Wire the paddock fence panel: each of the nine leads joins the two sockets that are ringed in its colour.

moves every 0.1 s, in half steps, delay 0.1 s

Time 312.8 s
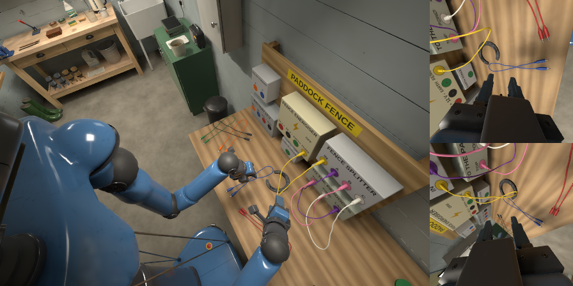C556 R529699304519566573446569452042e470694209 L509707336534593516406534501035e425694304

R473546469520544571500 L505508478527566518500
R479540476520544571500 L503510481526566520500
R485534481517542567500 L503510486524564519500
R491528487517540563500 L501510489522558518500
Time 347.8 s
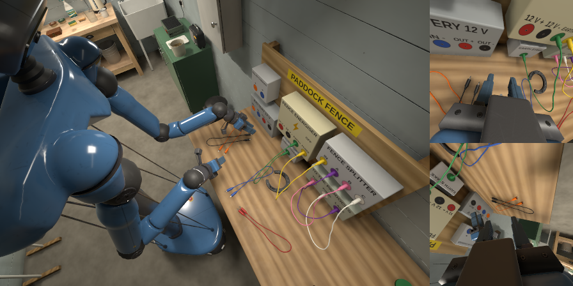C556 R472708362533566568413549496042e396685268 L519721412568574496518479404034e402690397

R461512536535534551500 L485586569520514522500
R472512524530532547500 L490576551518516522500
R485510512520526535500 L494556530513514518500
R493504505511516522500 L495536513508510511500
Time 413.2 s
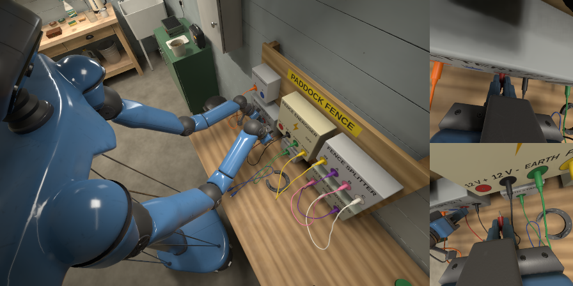C556 R537711390539585535542517411011e467678307 L535738439553585508542483411011e437676393

hold
hold
R499498502 L498496499
R498498508 L496488498501500498500
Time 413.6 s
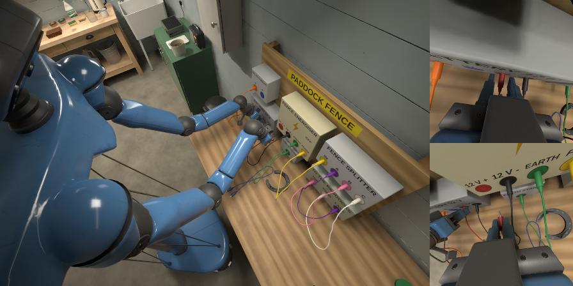C556 R537711390539585535542517411011e467678307 L535738439553585508542483411030e437676393

R495500513 L490478497
R495500518 L474464494501498498500
R496500521 L456454489502498496500
R496500521 L442454482504500493500
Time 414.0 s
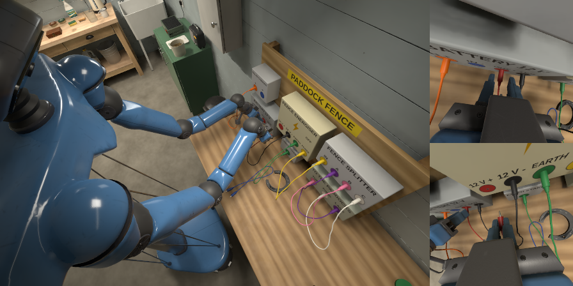C556 R537712394539585535542517411011e468677310 L530731437554584509542483411030e430681389

R494500520 L432456474507500490500
R496500516 L422460467508498488500
R498500513 L414460461508498488500
R499498506 L406456459507498490500
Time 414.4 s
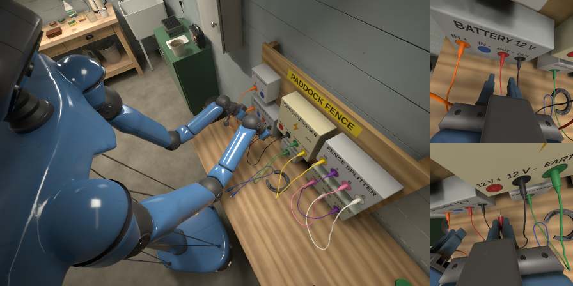C556 R536712397539585535542517411011e468675312 L516723432560579514542484410030e417688382

L400450458
L396444458
L395442460499500506500
L402448464495502515500
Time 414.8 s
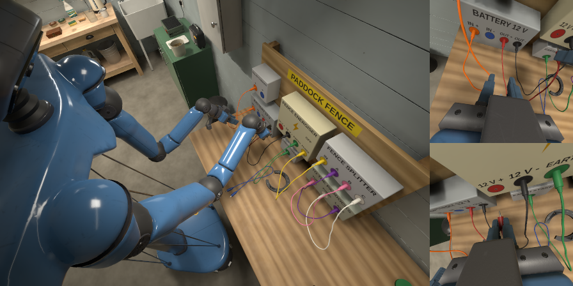C556 R536712398539585535542517411011e468675313 L491709422561578516542486410030e395694368

L416460471492502521500
L444478483492502521500
L470492489491504518500
L488498496
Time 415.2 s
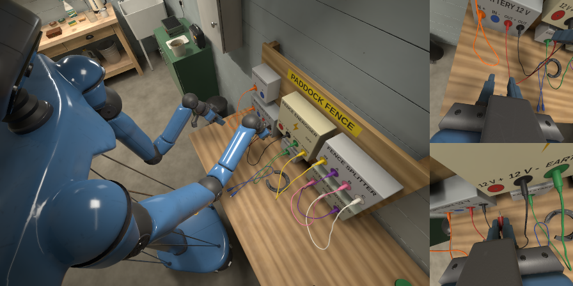C556 R536712398539585535542517411011e468675313 L478704417550586510542486410030e395694367

hold
hold
hold
hold
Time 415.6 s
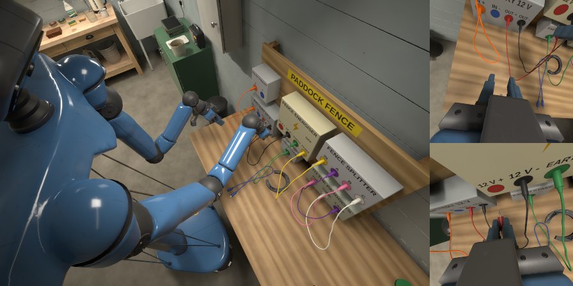C556 R536712398539585535542517411011e468675313 L477704417549587509542486410030e395694368

R504500502
R521498508499502502500 L500500500
R538498517
R542498519
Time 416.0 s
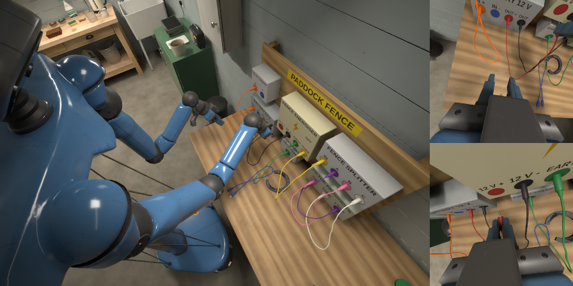C556 R539711399539586534541517411011e470673314 L477704417549587509542486410030e395694368

R538500517
R531500514
R524498510
R519496507
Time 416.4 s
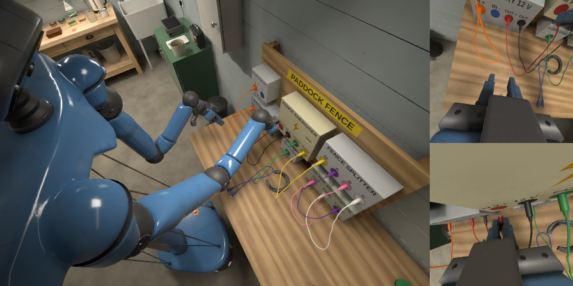C556 R547712403539586534541517410011e476666319 L477704417549587509542486410030e395694368

R519496507501500498500
R521498506502500496500
R525496508
R527496509503502495500
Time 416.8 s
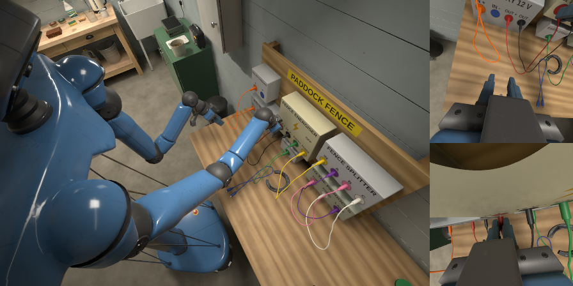C556 R550712404539586534542517411011e479663321 L477704417549587510542486410030e395694368

R532494512505502494500
R527496509 L506502501499500502500
R525494508
R515496505503502495500 L507504504
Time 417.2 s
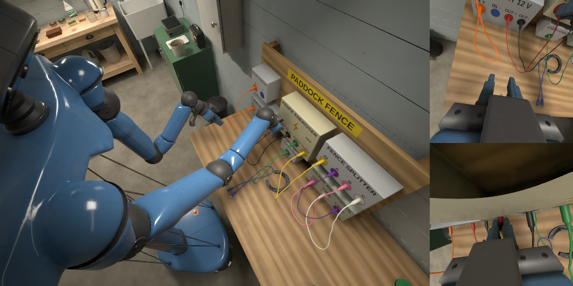C556 R551712405538586535542518411011e480661322 L476703416549587509542486410030e395694368

R508498502502502496500
R506498501
R506498501501500498500
hold
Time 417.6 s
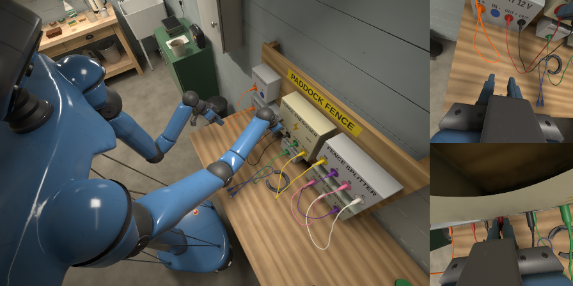C556 R551712405539585535542518411011e479662321 L477704417549587509542486410030e396693368

hold
R502500501500500500500
hold
hold
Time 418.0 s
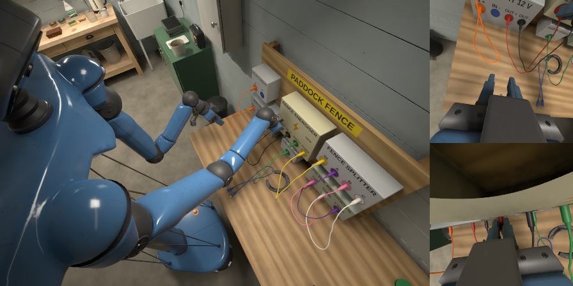C556 R551712405538586535542518411011e479662321 L477704417549587509542486410030e395694368

hold
R500500500
hold
hold
hold
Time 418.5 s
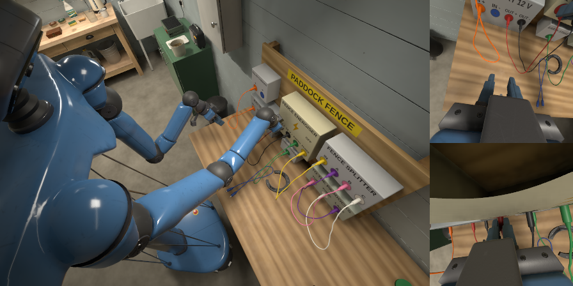C556 R551712405538585535542518411011e479662321 L477704417549587509542486410030e395694368

R500500500500500500519
hold
hold
hold
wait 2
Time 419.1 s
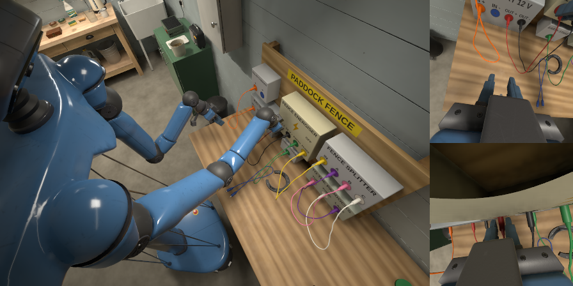C556 R551712405538586535542518411027e479662321 L477704417549587509542486410030e395694368

hold
R497492496 L500500496504506500500
R496484494501502498500 L500500491508518502500
R488472487 L502504479515538505500
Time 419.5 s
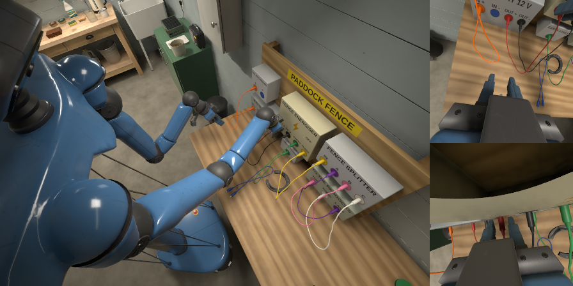C556 R551711405538586535542518411030e479662321 L477704417549587509541487410030e395694368

R474462480502500496512 L506508462523558507492
R464458475505498496500 L507514443525570508500
R455462468508498493500 L507518425524576510500
R452468462511498492500 L509522412522582509500
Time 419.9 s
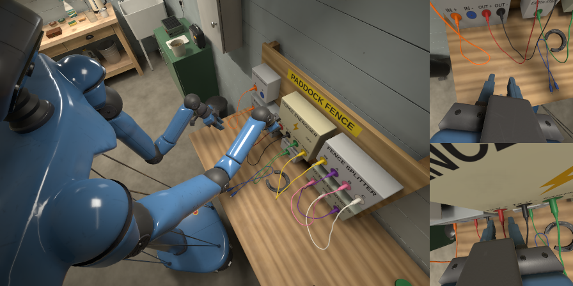C556 R545703400541583537542519411034e472672314 L479706407546589502495505400024e394694366

R448476451512496490500 L511526404521584508500
R449480438512496490500 L511530400519582507500
R450484425511496492500 L511532395517584506500
R453488411508496493500 L511534394512584506500
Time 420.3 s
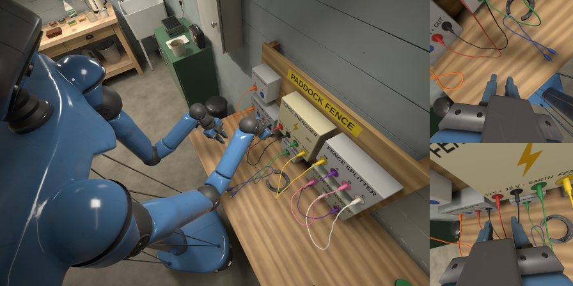C556 R535698390545577545546523414042e464681304 L481712388539592491443517419022e392694365

R459492396504498493500 L511538394511584505500
R469496385 L512540396511584505500
R477500378496502498500 L511542398510584507500
R484504373493504501500 L511546403507586508500
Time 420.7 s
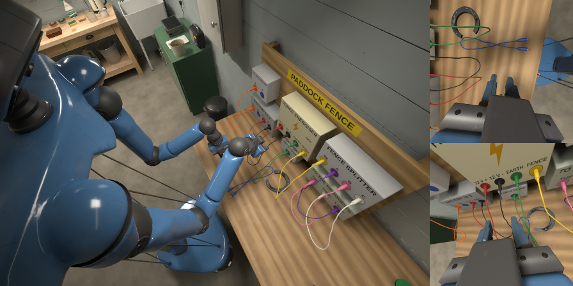C556 R526695368548573548548524416042e453690286 L483720365525595480406519471022e395694365

R491508372492506503500 L511550407504586509500
R497514373490506506500 L511554416503582513500
R502518373487508509500 L509558426502580514500
R505522379486508511500 L508556441498574517500
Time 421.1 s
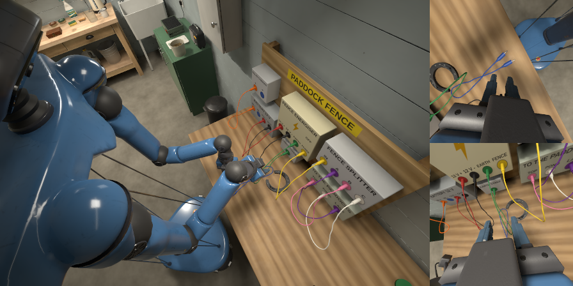C556 R524697337547578541544520413042e441694270 L486733343499597476410509542022e410692363

R509526390485504512500 L505552460496564521500
R509524412486500513500 L503540477495548518500
R506520440489498512500 L501528489496530512500
R503512468494498508500 L500514496497516505500
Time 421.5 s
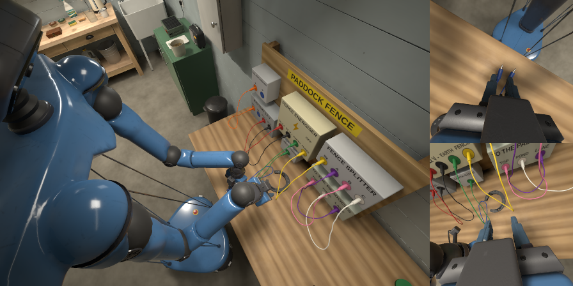C556 R525702316541585533541515410042e439694268 L487743335475595479435500576022e423688359

R502504487 L498504499499506502500
R499500497497500501500
R500500500
hold
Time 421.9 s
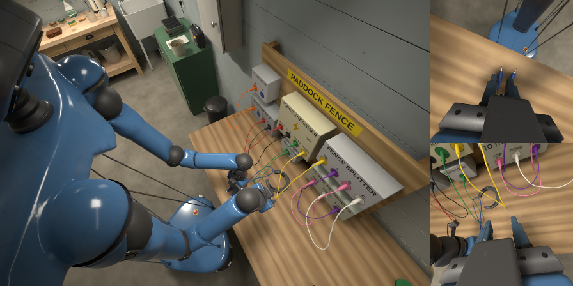C556 R525703313538587531542514410042e440694268 L487745335473594479439500579022e424687359

L500504500498500499500
R500500500 L500508500494500499500
L500518500492500503500
L500530500489500508500
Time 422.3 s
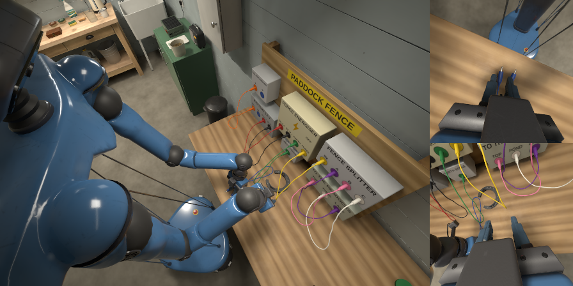C556 R526703313538587531542514410042e440694268 L487745335473594477439501579022e423688360

L500534500489500512500
L500534500491500513500
L501526498495500513500
L498514499497500510478
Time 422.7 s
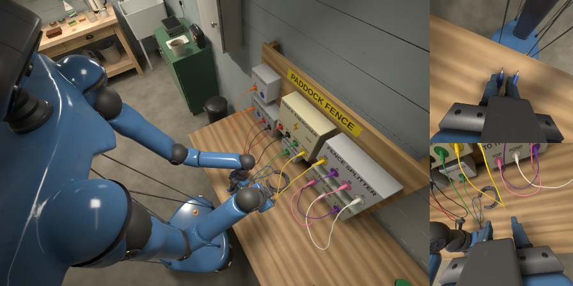C556 R525703313538587531542514410042e440694268 L487753334466589470439502579022e429685360

L498506499499500506500
hold
hold
L499498502
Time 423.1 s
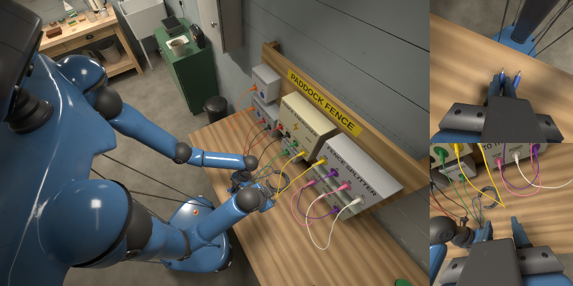C556 R525703313538587531542514410042e440694268 L487755334461587469438500579012e433683360

L499490502496498503500
L500476500495492506500
L500460500491478509500
L498450504487462512500
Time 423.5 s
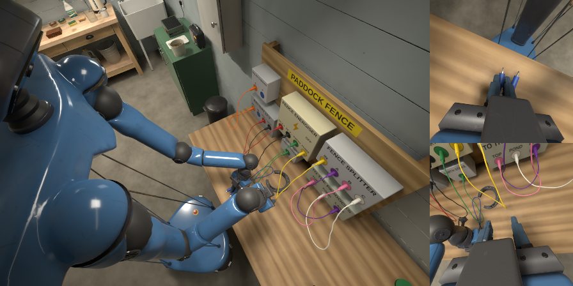C556 R525703313538587531542514410042e440694268 L487751334460585465435500576011e432684362

L495446504482444513500
L496450503478430511500
L495446502472424511500
L495436502463428510500
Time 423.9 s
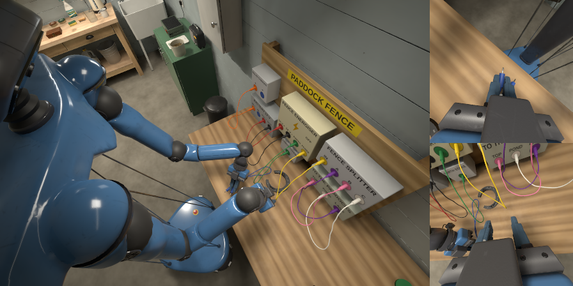C556 R526703313538587531542514410042e440694268 L486741335471577443411502546011e424688366

R498500499504504502500 L496412503451440509500
R496504500510510507500 L498386504442456504500
R487512498516518517500 L499362506433470500500
R477522497523526525500 L498344508427478494500
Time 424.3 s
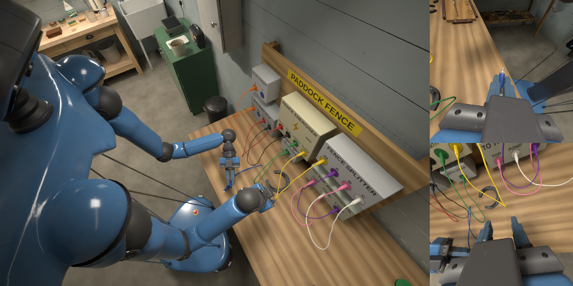C556 R525704313536587533536520409042e439694268 L485719336503545411400503499011e406692369

R464534500529534535500 L497332510424482491500
R451544500533540546500 L495328509422484490500
R439552500532542552500 L495330511424486491500
R435558500528540555500 L493332514429486491500
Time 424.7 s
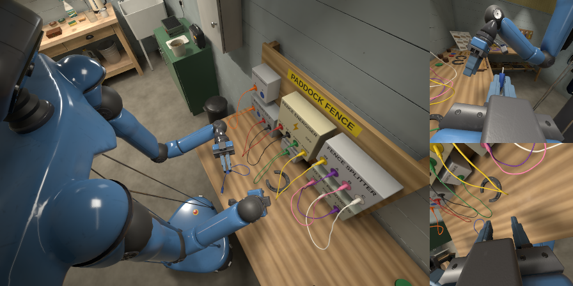C556 R518711313524587543507543410042e434694266 L485687338516498401401505484011e401693368

R433562504523536557500 L495338515439488492500
R434564507520534557500 L497346514454492494500
R436564508517536560500 L498354513470496498500
R436564510516536562500 L500364509485498499500
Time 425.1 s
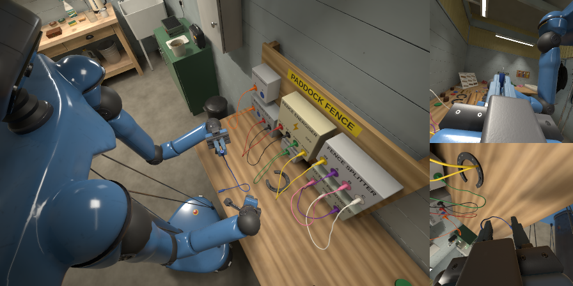C556 R503724314501583555461551423042e426693265 L483652341522456413403502475011e396693366

R441564515514534565500 L498380504
R447562520513532567500 L499396502
R456554520510528564500 L500416500
R466544519508524556500 L500434500
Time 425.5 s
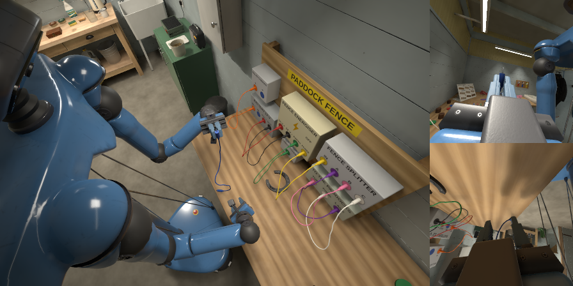C556 R490739317478571567423529444042e424693265 L483626342522451416403500474011e403693369

R478532516505518543500 L500452500
R487520512502512530500 L500468500
R492510507501508516500 L498482499
hold
